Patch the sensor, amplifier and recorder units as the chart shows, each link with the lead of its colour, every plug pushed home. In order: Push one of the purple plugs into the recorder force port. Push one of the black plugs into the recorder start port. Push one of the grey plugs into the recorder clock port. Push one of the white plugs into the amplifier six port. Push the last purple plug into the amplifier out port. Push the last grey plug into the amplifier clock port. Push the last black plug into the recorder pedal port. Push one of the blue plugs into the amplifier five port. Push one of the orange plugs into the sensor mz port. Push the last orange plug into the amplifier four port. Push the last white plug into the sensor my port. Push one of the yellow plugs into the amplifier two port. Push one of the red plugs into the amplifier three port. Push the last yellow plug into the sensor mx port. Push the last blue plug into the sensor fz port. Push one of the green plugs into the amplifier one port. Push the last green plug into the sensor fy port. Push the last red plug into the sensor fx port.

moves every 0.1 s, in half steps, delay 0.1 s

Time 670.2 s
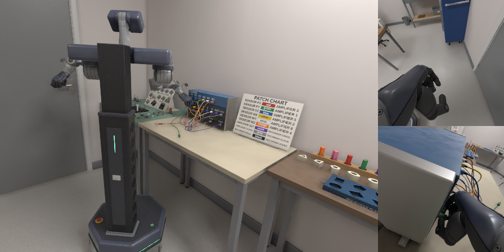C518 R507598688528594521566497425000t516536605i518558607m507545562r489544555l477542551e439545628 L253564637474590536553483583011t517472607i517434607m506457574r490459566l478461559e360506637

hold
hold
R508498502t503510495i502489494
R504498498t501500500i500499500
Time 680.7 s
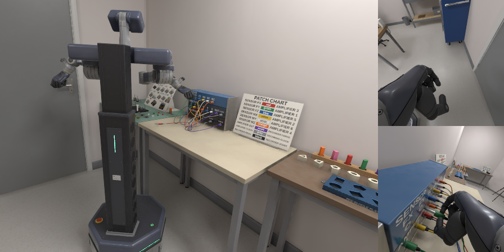C518 R508578671546588508564473428002t519535606i519558608m507545562r490543555l478542551e421534622 L253564637474590535553483583011t517472607i517434607m506457574r490459566l478461559e360505637

hold
hold
hold
hold
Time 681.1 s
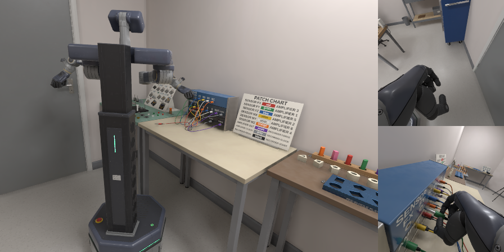C518 R508578671546588508564474428002t519535606i519558608m506545563r490543555l478542551e421534622 L253564637474590535553483583011t517472607i517434607m506457574r490459566l478461559e360505637

hold
hold
hold
R502502498
R504506498
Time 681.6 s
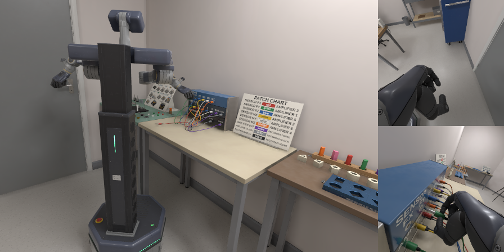C518 R508578671546588508564474428002t519535606i519558608m506545563r490543555l478542551e421534622 L253564637474590535553483583011t517472607i517434607m506457574r490459566l478461559e360505637

R506508498
R506508498
R506504500
R506500502
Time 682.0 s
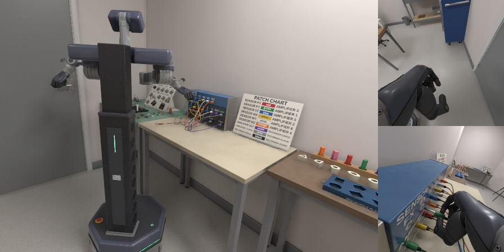C518 R509580671546588508564474428002t519535606i519558608m506545563r490543555l478542551e422535622 L253564637474590535553483583011t517472607i517434607m506457574r490459566l478461559e360505637

R508496502500500502500
R508494502498502504500
R506492504494502508500
R506492504492502508500
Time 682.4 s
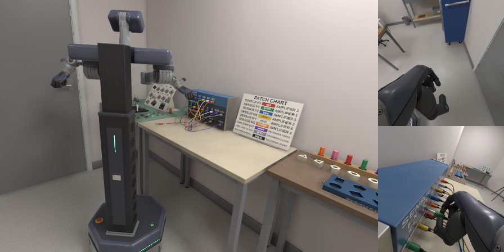C518 R510579672543590506564474428002t519535606i519558608m506545563r490543555l478542551e425534624 L253564637474590535553483583011t517472607i517434607m506457574r490459566l478461559e360505637

R508492504494500506500
R508494504498500504500e518500510
R506498504e516510508
R508500502e514512506
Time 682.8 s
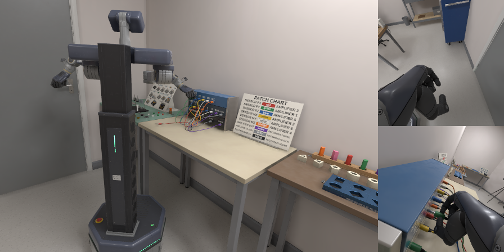C518 R511578673540591503565474428002t519535606i519558608m506545563r490543555l478542551e428534626 L253564637474590535553483583011t517472607i517434607m506457574r490459566l478461559e360505637

R508500504t501510495e514508506
R508500504t501512493i501488493
Rt502515492i502486492
Rt502517490i503485490
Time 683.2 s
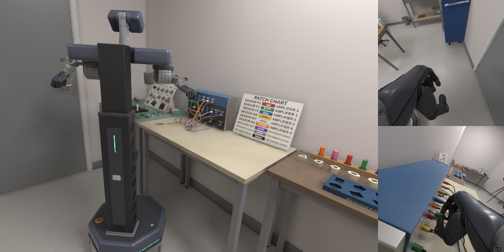C518 R511578674540591503565474428001t518535606i518558607m506545563r490543555l478542551e430535626 L253564637474590536553483583011t517472607i517434607m506457574r490459566l478461559e360505637

Rt503518489i504483489
Rt503520488i504481487
R506498502
hold
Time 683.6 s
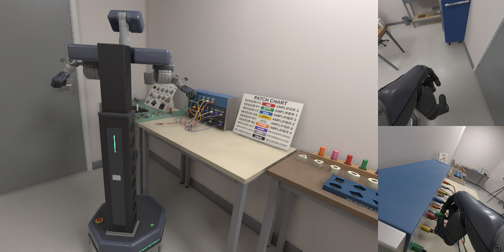C518 R511578674540591503565474428001t518536605i518558607m506545563r490543555l478542551e430535626 L253564637474590535553483583011t517472607i517434607m506457574r490459566l478461559e360505637

hold
R506500502
R508500504
R510500506
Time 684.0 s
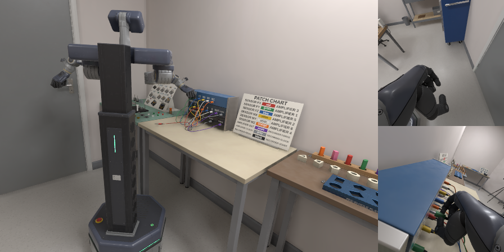C518 R512578675540591503565474428001t518536605i518558607m506545563r490543555l478542551e431535627 L253564637474590535553483583011t517472607i517434607m506457574r490459566l478461559e360505637

R512500508
R514500508
R516500510
R518500514
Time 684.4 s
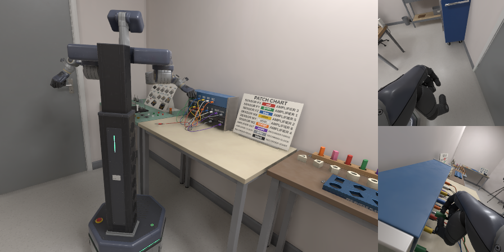C518 R513578675540591503564474428000t517536605i518558607m506545563r490543555l478542551e433535628 L253564637474590536553482583011t517472607i517434607m506457574r490459566l478461559e360505637

R522500516
R522502516
R520500514
R516500510
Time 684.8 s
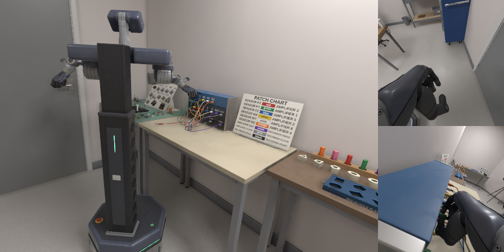C518 R515578677540591503564474428000t516536605i518558607m506545563r490543555l478542551e436535629 L253564637474590536553483583011t517472607i517434607m506457574r490459566l478461559e360505637

R516500510500498500500
hold
hold
hold
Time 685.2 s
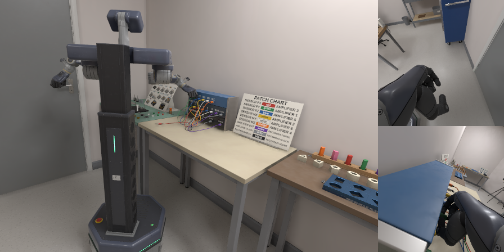C518 R515578678540591503564474428000t515536605i518558607m506545563r490543555l478542551e437535629 L253564637474590536553482583011t517472607i517434607m506457574r490459566l478461559e360505637

hold
hold
hold
hold
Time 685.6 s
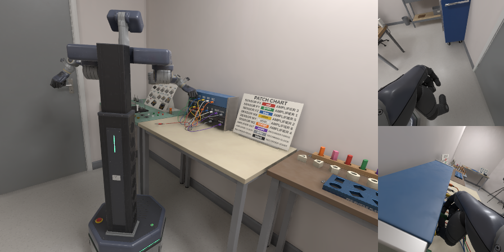C518 R515578678540591503564474428000t515536605i518558607m506545563r490543555l478542551e437535629 L253564637474590536553483583011t517472607i517434607m506457574r490459566l478461559e360505637

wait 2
Re512512502
Re516530500
Re518536498
Re522534500
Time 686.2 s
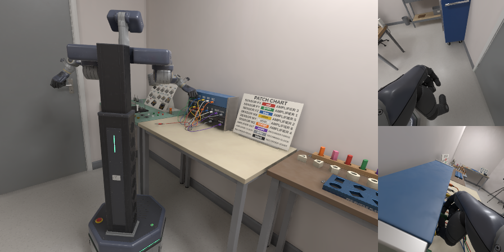C518 R515578678540591503564474428000t515536605i518558607m506545563r490543555l478542551e438540628 L253564637474590536553483583011t517472607i517434607m506457574r490459566l478461559e360505637

Re524534498
Re526532498
Re528530498
Re530528498
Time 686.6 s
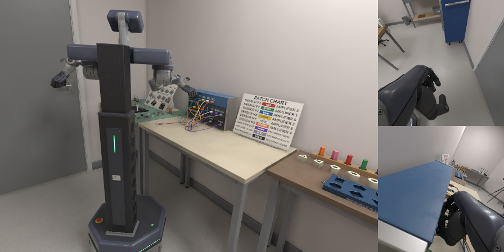C518 R515578678540591503564474428000t515536605i518558607m506545563r490543555l478542551e442548627 L253564637474590536553482583011t517472607i517434607m506457574r490459566l478461559e360505637

Re532526498
Re534524498
R512502506t503510495i502489494
R506502500t500499500i500499500e508510498
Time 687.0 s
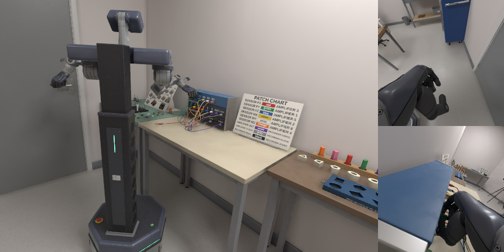C518 R515578678541591503564473428000t515536605i518558607m506545563r490543555l478542551e446554626 L253564637474590536553483583011t517472607i517434607m506457574r490459566l478461559e360505637

R504500498t500499500i500501500
R502500498t500497501i500502500
R496486492t500496500i500503499
R484460482t501494500i499505499m500499503r500499502l500499501
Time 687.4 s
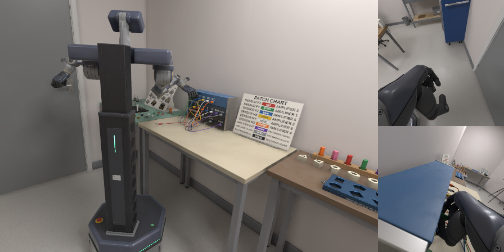C518 R516578678540591503565474429004t514533605i518561608m506545563r490543555l478542551e445555625 L254564638474590535553483583011t517472607i517434607m506457574r490459566l478461559e360505637

R468442468502494500500t502495501i499505500m500499507r500498506l500498505
R452440454502480502500t502498501m500498507r500499504l500499504
R444456450502466502500t502500501m500499507r500497504l501498504
R448480456504454502500t501500500m500500505r500499505l501499504
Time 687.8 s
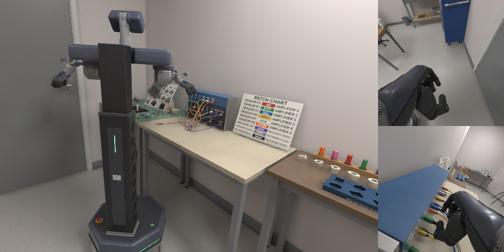C518 R507566671539592509572475436011t516528606i517566608m506543570r490541560l478540555e434561618 L254564637474590535553483583011t517472607i517434607m506457574r490459566l478461559e360505637

R456496460504446504500t501500500
R462504464504444504500r500501503l500501503e462552430
R464510466504444504500r500500502l500500502
R464512468502446504500l500500501
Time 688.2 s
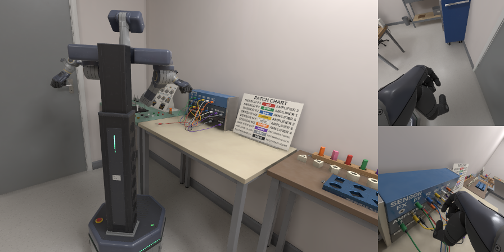C518 R496565663529592526593479470011t517528606i517566608m507544574r490540565l479539559e425574602 L253564637474590535553483583011t517472607i517434607m506457574r490459566l478461559e360505637

R464514470502446506500
R466518470502444508500
R466522470500444506500m500500501
R466524472500444506500
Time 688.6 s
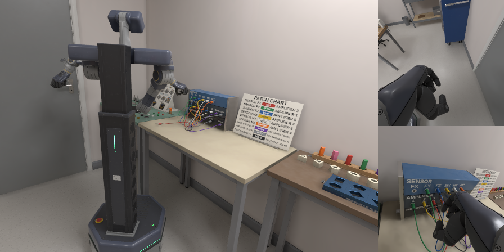C518 R487569657511592537598484512011t517529606i517566608m507544574r490540566l479539559e427584587 L253564637474590535553483583011t517472607i517434607m506457574r490459566l478461559e360505637

R468526472500444508500
R468528474500444508500
R466532474498444506500
R466536474498444506500
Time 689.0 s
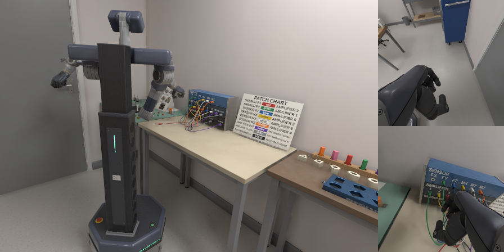C518 R478575652491593537584488552011t517529606i517566608m507543574r490540566l479539559e435592576 L253564637474590535553483583011t517472607i517434607m506457574r490459566l478461559e360506637

R464540474498444508500e570532438
R464546472496444508500e578526432
R464550472496444506500e582518426
R462554472496444506500e588510423
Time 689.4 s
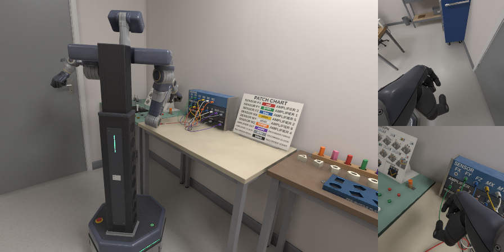C518 R470585646473593526555492583011t517529606i517566608m507543574r490540566l479539559e452598560 L254564637474590535553483583011t517472607i517434607m506457574r490459566l478461559e360505637

R462558472496444506500e588502427
R462560474494444506500e578494440
R462566474494448506500e562486448
R458570474494450504500e550486458
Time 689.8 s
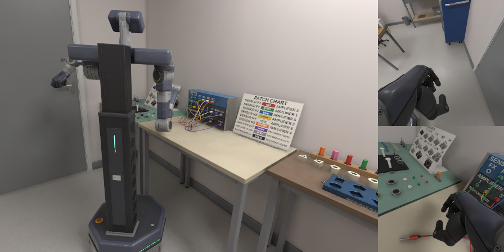C518 R460598640463592508515497599011t517529606i517566608m507543574r490540566l479539559e470597546 L254564637474590535553483583011t517472607i517434607m506457574r490459566l478461559e360505637

R466570478496460504500e542486466
R474564488498478502500
R486546494500492502500
R496520496
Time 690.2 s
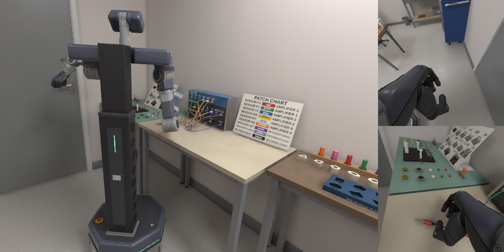C518 R453612636461592496490500600011t517529606i517566608m507543574r490540566l479539559e478594539 L254564637474590535553483583011t517472607i517434607m506457574r490459566l478461559e360505637

hold
R500500498
hold
hold
R496514500500492500500
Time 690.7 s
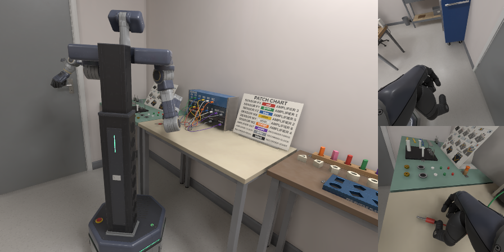C518 R453614635460592496490499599011t517529606i517566608m507543574r490540566l479539559e478594538 L254564637474590535553483583011t517472607i517434607m506457574r490459566l478461559e360505637

R490530502500486500500
R482544500500486500500
R476550496500488500500t500501500
R482544494t501504499i501496499m500500499r500500499
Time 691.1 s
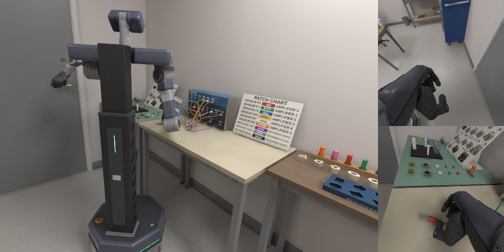C518 R450622636460592492481500598011t517529606i517566608m507543574r490540566l479539559e479594539 L254564637474590535553483583011t517472607i517434607m506457574r490459566l478461559e360505637

R490532496t500502500i500498500m499500500r499500500
R496516498t501505498i501495498m500500499r500500499l500500499
R500504498t500499501i500500501m500500501r500500501l501500500
Rt500501500i500498500m500500499r500501500
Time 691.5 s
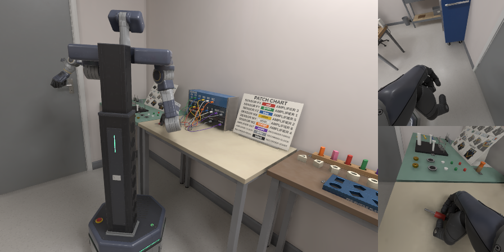C518 R448627635460592492479500598005t518532605i518562606m506543574r490540565l479539559e480593538 L254564637474590536553483583011t517472607i517434607m506457574r490459566l478461559e360505637

Rt500505499i501494498m500500497r500501498l500501498
Rt501512495i502487494r500500497l500500497
Rt502519490i504482489m500500497r500500497
Ri504484490m500500497r500500497l501500498
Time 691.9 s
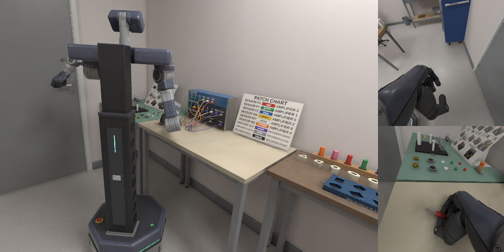C518 R448627635461592492479500598001t518535604i519558606m506543571r490540563l479539557e480593538 L254564637474590535553483583011t517472607i517434607m506457574r490459566l478461559e360505637

Rt502519490i504483490m500500497r500500497l501501498
Rm500500497r500500497l501501498
Rm500500497r500500497l500500498
Ri504482489m500500497l500500498
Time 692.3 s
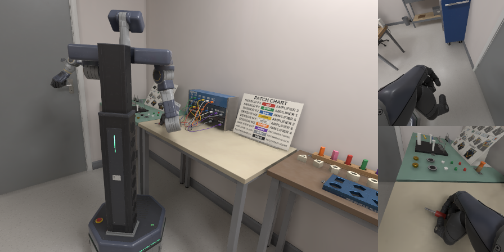C518 R448627635461592492479499598000t518536605i518559606m506543567r490540560l479540554e480593538 L254564637474590535553483583011t517472607i517434607m506457574r490459566l478461559e360505637

Rm500500497r500501497l500500498
R500498498
R500482498
R500458498t502516490i504483490m500501499r499501499l500501499e494506512
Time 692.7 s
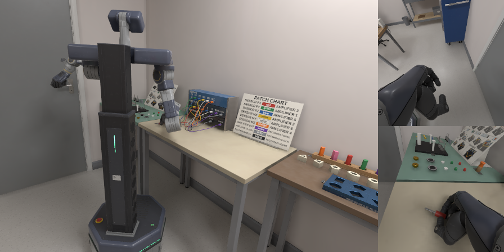C518 R448627635461592492479500598000t518537605i518559607m506543564r490541557l479540552e480593538 L254564637474590535553483583011t517472607i517434607m506457574r490459566l478461559e360505637

R502430498t501512493i503487493m500501498r499501498e482512522
R502412500500502500500t501508496i502491496l500501498e462518536
R508414504500512500500m500501499r500501499l500501499
R512426508500524500500t501510494i502489494r500502500
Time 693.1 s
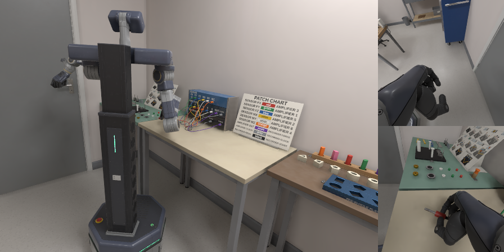C518 R448611636460592493481499598001t518536605i519559607m506544562r490542555l478541551e474596544 L254564637474590535553483583011t517472607i517434607m506457574r490459566l478461559e360505637

R518442512500532500500t501513493i502487492
R520456514500536500500t502515491i503485491r500501500
R518466512500536500500t501514492i502486492
R518470512500534500500t502510495i500490495r500500499
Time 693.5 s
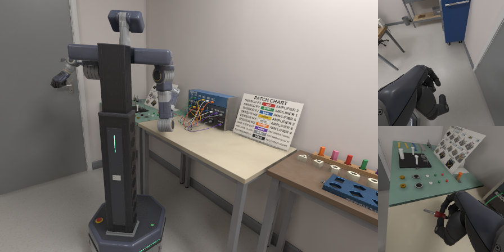C518 R452599639460592503507499600001t518536605i520558607m506545562r490544556l478542550e467598549 L254564637474590535553483583011t517472607i517434607m506457574r490459566l478461559e360505637

R518472514500534500500t501507496i500492496
R518474514500536500500t502507496
R518474512502536498500t502510495i501490495
R518474512502534498500t502508496i502493496
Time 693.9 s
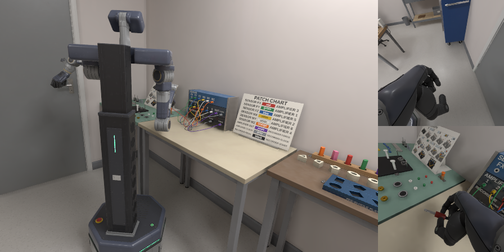C518 R456593643462592514534499594002t518535605i518558607m506545562r490543555l478542550e461599554 L254564637474590535553483583011t517472607i517434607m506457574r490459566l478461559e360505637

R518476514500534500500t501508496
R518478514500536500500i501493496
R518478514500536500500t501509495i500492495r500500501e442492536
R518478514500534498500t501508496i500493496
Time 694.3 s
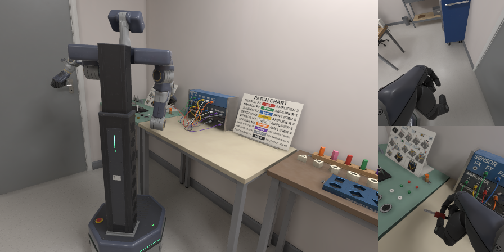C518 R460587647468592524558499582002t518535605i519558607m506545562r490543555l478542550e450598561 L254564637474590535553483583011t517472607i517434607m506457574r490459566l478461559e360505637

R518480514500534498500
R520480514500536500500
R520480512500536500500m500500501
R518480512500536498500
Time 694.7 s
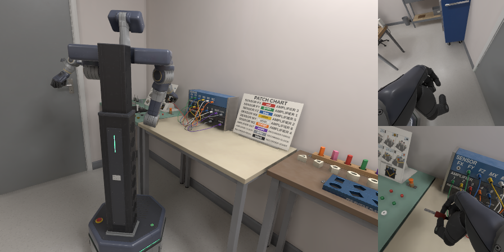C518 R465583651475592532578499563002t518535605i518558607m506545562r490543556l478542550e439594569 L253564637474590535553483583011t517472607i517434607m506457574r490459566l478461559e360505637

R518482514500536498500
R520482514500534500500
R520482514502534500500
R518484514502536498500
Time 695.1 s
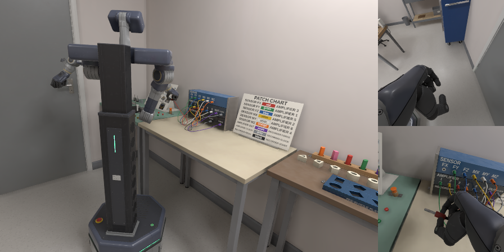C518 R469579654485592537592499540002t518535605i518558607m506545563r490543556l478542550e431590577 L253564637474590535553483583011t517472607i517434607m506457574r490459566l478461559e360505637

R518486514500536498500
R518486514500536500500
R518484514500536500500
R518486514500534500500
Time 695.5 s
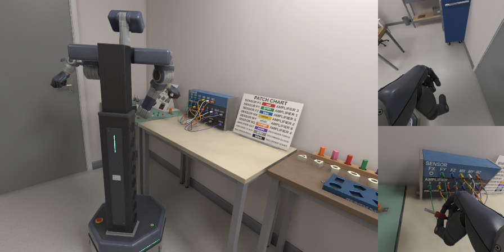C518 R473576658497592540599498513002t518535605i518558607m506545563r490543556l478542550e425584584 L253564637474590535553483583011t517472607i517434607m506457574r490459566l478461559e360505637

R518486514500534498500
R520488514500536498500
R520488514500536500500
R518488514500534500500
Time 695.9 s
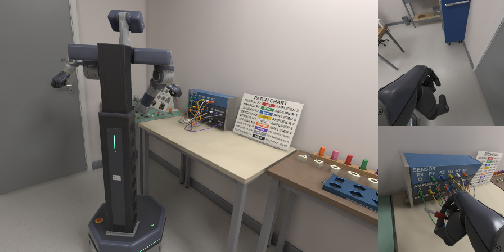C518 R477573662509592539599497485002t518535605i518558607m506545563r490543556l478542550e422578593 L253564637474590535553483583011t517472607i517434607m506457574r490459566l478461559e360505637

R518488514500534500500e490466538
R518490514502536500500e492464540
R518490514502536500500
R520492514500534500500
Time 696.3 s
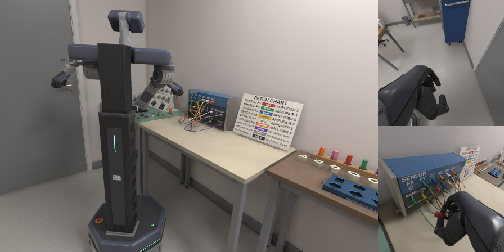C518 R481570665519592536591497459002t518535605i518558607m506545563r490543556l478542550e421570602 L253564637474590535553483583011t517472607i517434607m506457574r490459566l478461559e360505637

R522492518500534500500e502456544
R524496518500536500500e498448544
R526502522500536500500e510450546
R530510526500532500500e518452546
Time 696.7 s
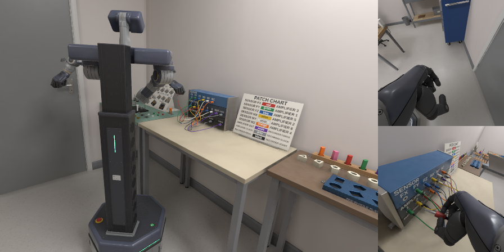C518 R486569669528592529576497436002t518535605i518558607m506545563r490543556l478542550e422560611 L253564637474590535553483583011t517472607i517434607m506457574r490459566l478461559e360505637

R540530532500522500500t502509495i502492496e524464540
R548546538500510500500t502509496i501493497e536482534
R546538536t502511495i502491496e540490530
R538518528t502513493i502489494e534488524
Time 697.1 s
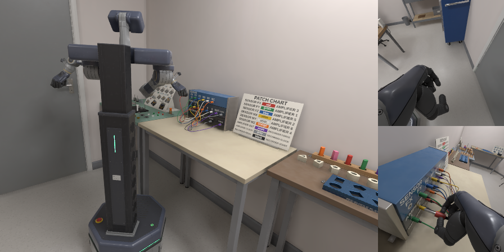C518 R495577677532592523566496425002t518535605i518558607m506545563r490543556l478542550e429555619 L253564637474590535553483583011t517472607i517434607m506457574r490459566l478461559e360505637

R520506514t502512494r500500499
R506500502t501509495i501491495m500500499
Rt501508496i500493496
hold
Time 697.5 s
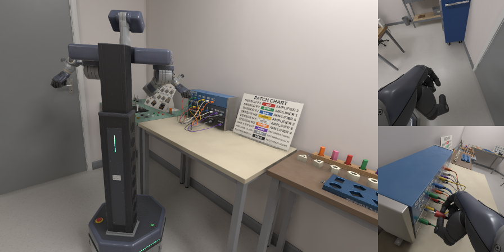C518 R499578681532592524567496426001t518536605i519558607m506545562r490543555l478542550e431554621 L253564637474590536553483583011t517472607i517434607m506457574r490459566l478461559e360505637

hold
hold
hold
hold
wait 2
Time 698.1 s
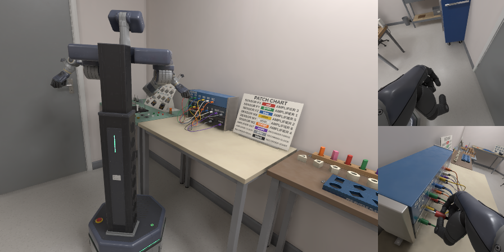C518 R499578681532592524567496426001t518536605i518559607m506545562r490543555l478542550e431554620 L253564637474590535553483583011t517472607i517434607m506457574r490459566l478461559e360505637

R502500500
R506502502
R508502504
R510500506
R510498506498500502500
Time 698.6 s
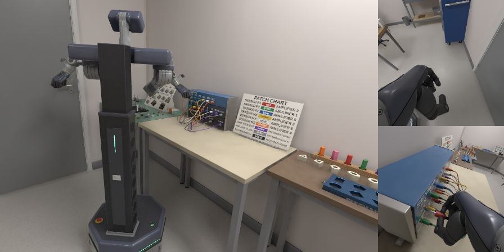C518 R500579682532592524567496426001t518536605i518559607m506545562r490543555l478542550e433554621 L253564637474590535553483583011t517472607i517434607m506457574r490459566l478461559e360505637

R508496502496500504500
R508496502496500504500
R508496502
R508498502500500502500
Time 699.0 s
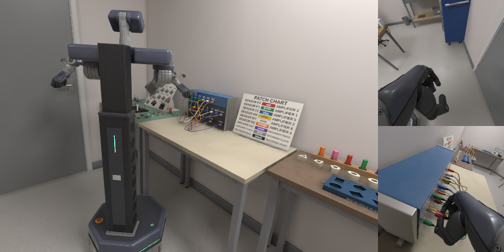C518 R502578683530593522567496426001t518536605i518559607m506545562r490543555l478542550e435551624 L253564637474590535553483583011t517472607i517434607m506457574r490459566l478461559e360505637

R508498502
R508500504
R508500504i502492496m500500501
R508498504t502511494i502489494
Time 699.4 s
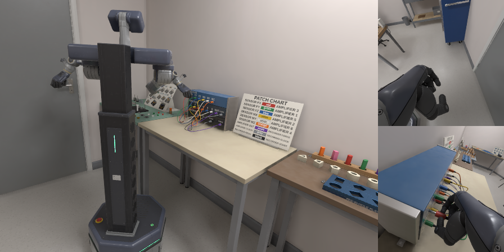C518 R503578684529593522567496426001t518536605i518559607m506545562r490543555l478542550e436550624 L253564637474590536553483583011t517472607i517434607m506457574r490459566l478461559e360505637

R508498504t503513493i503487493
R508500502t503515492i503486492
Rt503517490i504484490
Rt503519489i504482489
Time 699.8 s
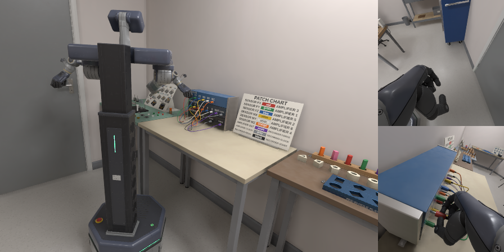C518 R503578685529593522567496426001t518536605i518558607m506545563r490543555l478542550e437550625 L253564637474590535553483583011t517472607i517434607m506457574r490459566l478461559e360505637

hold
Rt503520488i504481488
hold
R506498502t503518489i504483489
R508498504t503520488i504481488
R510498506
